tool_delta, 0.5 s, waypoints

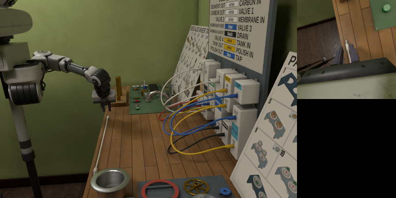R -236 445 1217, -3 87 50, 100 0 6, 20. Base. Camera 505, -1 31 95, 100 4 0

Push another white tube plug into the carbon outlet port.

R480500540
